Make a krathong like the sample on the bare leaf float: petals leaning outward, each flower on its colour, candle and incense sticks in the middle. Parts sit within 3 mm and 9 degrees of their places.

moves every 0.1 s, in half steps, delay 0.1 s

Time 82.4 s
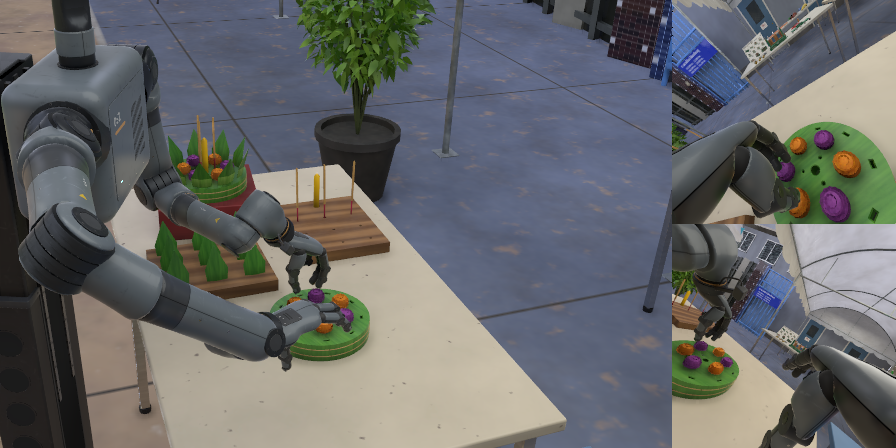C528 R493721547530586540569451554096t517487622i529606623m506607625r482607621e420631468 L492733623499600501420500440033t517477624i526427624m506429625r487460566e404701666

L520460616500508500500t500498500i500501500m500502500e480478570
L518460617500508500500t501494499i500503500m500504499r500500498e475474569
L516464618500508500500t500501500i500501500m500499500r500500501e473470566
L512466618499510498500t500502500r500500501e470468562
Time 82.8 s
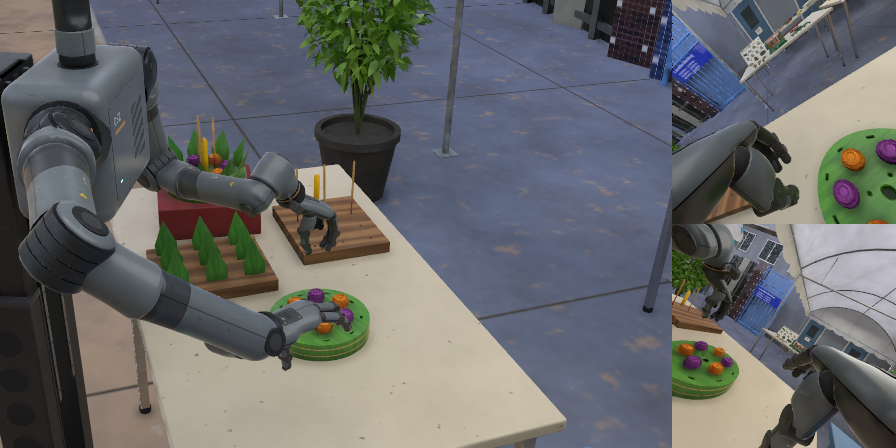C528 R493721547530586540569451554096t517487622i529606623m506607625r482607621e420631468 L496724648499600500416500445025t517473623i526430624m506432624r487460566e399696681

L510466620500510497500e468466559
L509466621502508499500m500499500e469464553
L507468622500508500500e471460549
L503470620500510500500
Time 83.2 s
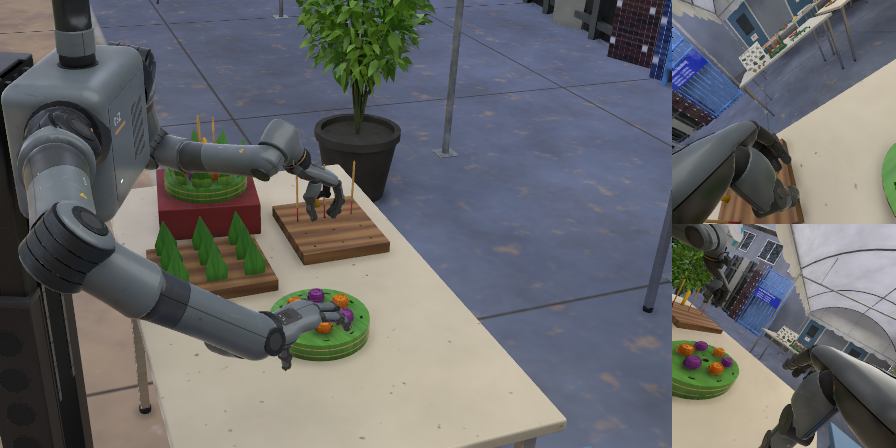C528 R493721547530586540569451554096t517487622i529606623m506607625r482607621e420631468 L498717675500600500412500452030t517477623i526430624m506430624r487460567e393688693

L502472621502510499500
L500474622502508499500
L497476622500508500500
L494478624499508498500
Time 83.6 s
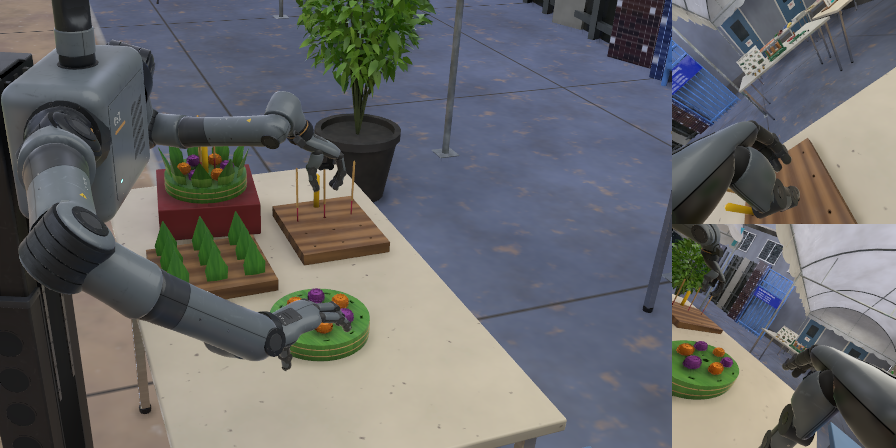C528 R493721547530586540569451554096t517487622i529606623m506607625r482607621e420631468 L498712701500600500409500459030t517477623i526430624m506430624r487460567e387680700

L491482623499508498500
L488490623500510500500
L487496624502510499500
L484508621502508499500
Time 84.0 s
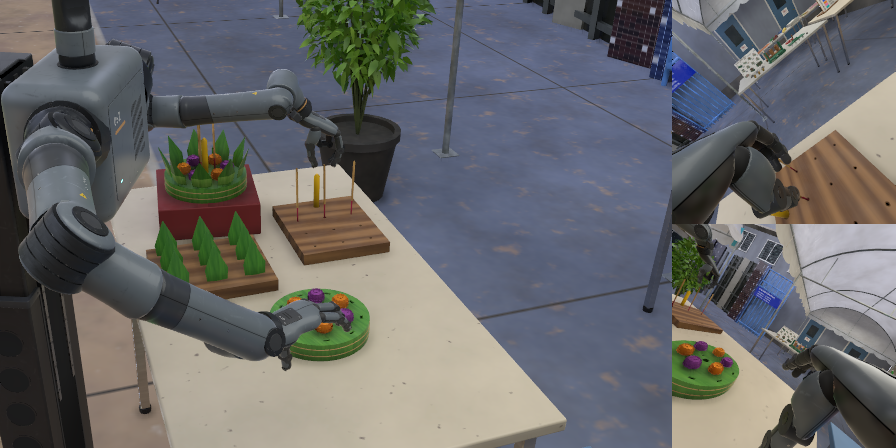C528 R493721547530586540569451554096t517487622i529606623m506607625r482607621e420631468 L496709728500600500406500465030t517477623i526430624m506430624r487460567e385673706

L483522615500506500500
L484542592500504500500
L486556564
L491552533
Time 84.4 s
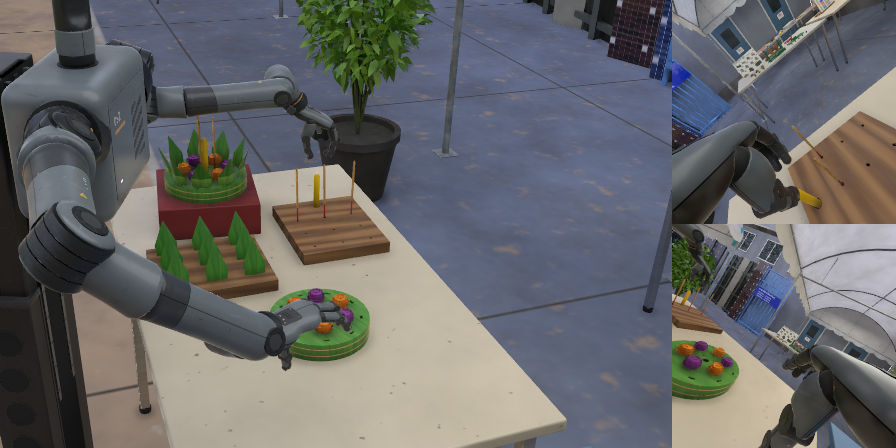C528 R493721547530586540569451554096t517487622i529606623m506607625r482607621e420631468 L493717748500600499405500469030t517477623i526430624m506430624r487460567e387671707

L495538511502500499500
L498518501
hold
hold
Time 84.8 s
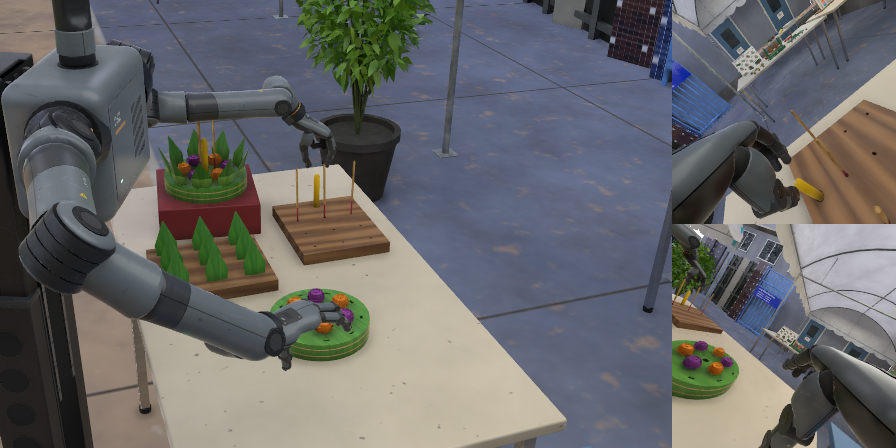C528 R493721547530586540569451554096t517487622i529606623m506607625r482607621e420631468 L493722750501600500405501469030t517477623i526430624m506430624r487460567e387672706

L500510500
L500524500
L500544497
L500558497503502500500
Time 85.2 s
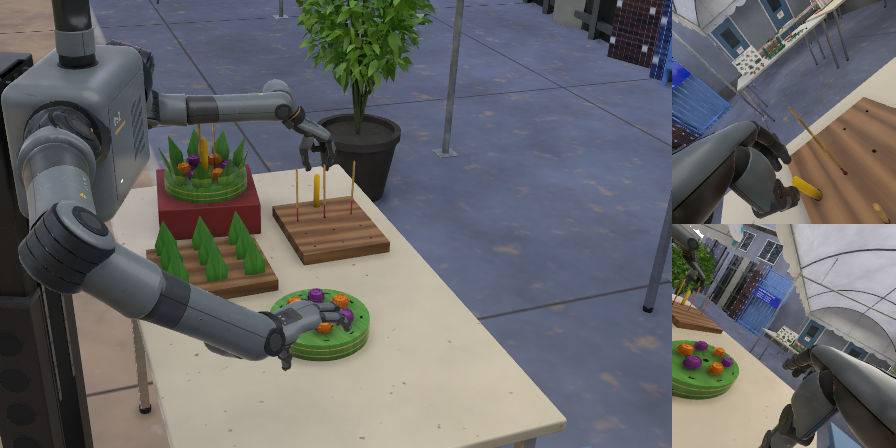C528 R493721547530586540569451554096t517487622i529606623m506607625r482607621e420631468 L493727749501600500405501469030t517477623i526430624m506430624r487460567e388674705

L500566500
L500564500500500500500
L499548498
L499532498
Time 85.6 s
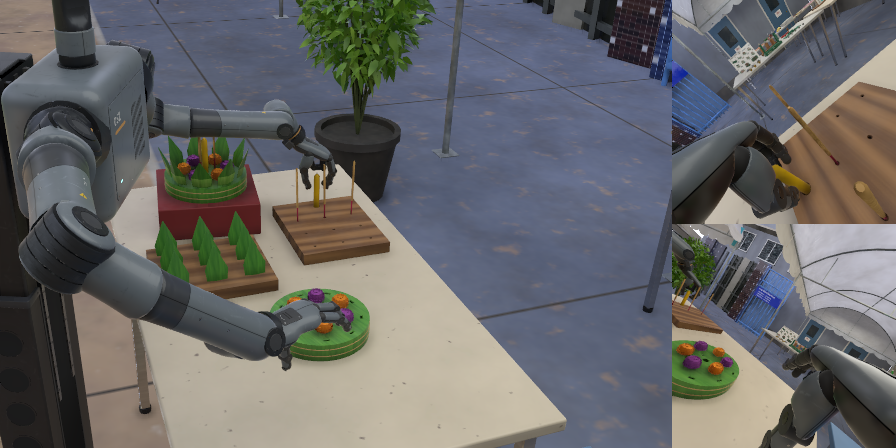C528 R493721547530586540569451554096t517487622i529606623m506607625r482607621e420631468 L493740749500600500405500469030t517477623i526430624m506430624r487460567e390678703

L500514500
hold
hold
Lt500498500i500502500m500502500
Lt500496500i500504500m500505500
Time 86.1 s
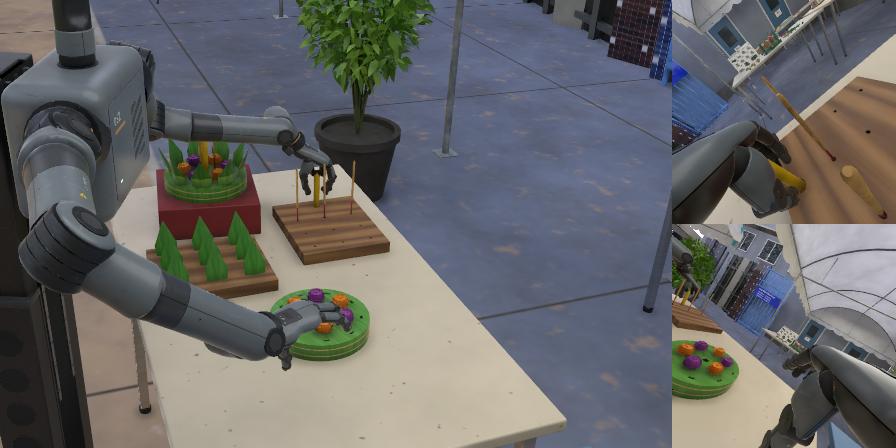C528 R493721547530586540569451554096t517487622i529606623m506607625r482607621e420631468 L493742749501600500405501469030t517476623i526430624m506430624r487460567e391679702

Lt500496500
Lt500496500i500504500m500505500
Lt500497500i500504500m500505500
Lt500497500i500504500m500505500
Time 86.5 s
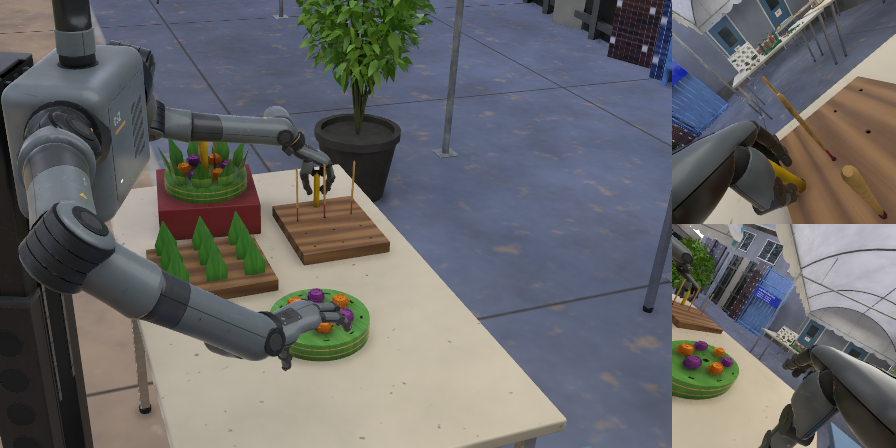C528 R493721547530586540569451554096t517487622i529606623m506607625r482607621e420631468 L493742749501600500405501469019t517472623i525435624m506436624r487460567e391679702

Lt500497500i500504500m500505500
Lt500496500i500504500m500505500
Lt500496500i500504500m500505500
Lt500496500i500504500m500505500
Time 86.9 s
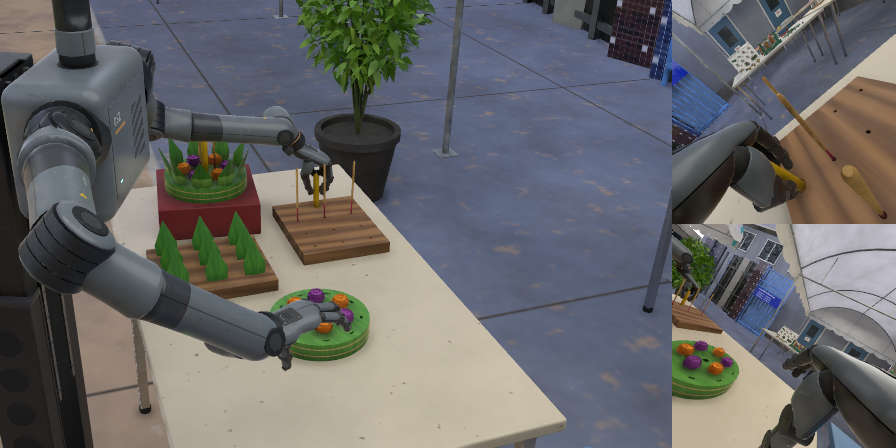C528 R493721547530586540569451554096t517487622i529606623m506607625r482607621e420631468 L493742749501600500405501469011t517469624i525440624m506442625r487460567e391679702

Lt500501500i500504500m500500499
Li500505500m500499499
Li500505500
Lt500494498i500501499m500503499
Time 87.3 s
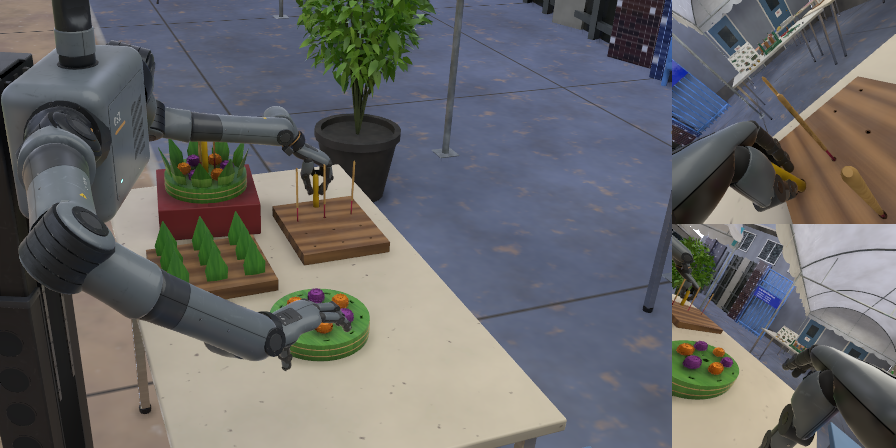C528 R493721547530586540569451554096t517487622i529606623m506607625r482607621e420631468 L493742749501600500405501469011t517470624i524444625m506441624r487460567e391678702

Lt501485496i500503498m500507498r500500497
Lt501486497m500506498
Lt501487496i500505498m500507497r500500497
Lt501486495i499507497m500508496r500500497
